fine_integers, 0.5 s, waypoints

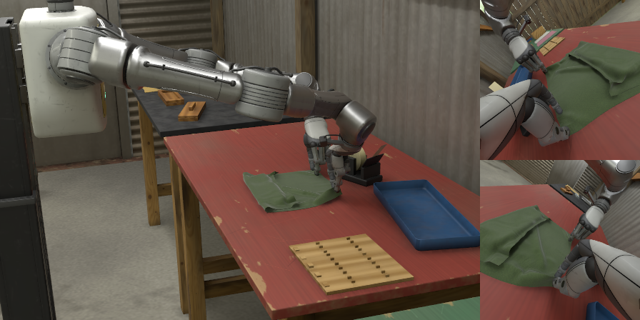R 713 -117 35, 0 0 -100, 7 100 0, 0, tips 18 44 133, 19 58 134, 7 49 68, -11 47 60. L 731 97 16, 0 0 -100, 7 100 0, 16, tips 15 -28 134, 16 -73 135, 6 -47 80, -11 -44 72. Base. Camera 49 -1749 680, 23 92 -31, 97 -25 -4
71339,-11681,3461,-1027,-31353,39,0,1754,4386,13301,1897,5810,13408,734,4858,6766,-1073,4668,6035,73125,9711,1610,-1064,-31393,36,1612,1482,-2771,13393,1628,-7347,13511,649,-4659,8041,-1077,-4355,7156,0,0,0

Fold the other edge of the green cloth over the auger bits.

71352,-11684,3468,-1029,-31352,38,0,2054,7187,12001,2297,3207,11986,731,4838,6792,-1071,4601,6068,73099,9191,1371,-1056,-31381,-14,724,1535,-3395,13392,1636,-6656,13513,638,-4671,8064,-1077,-4282,7104,9,-16,-4
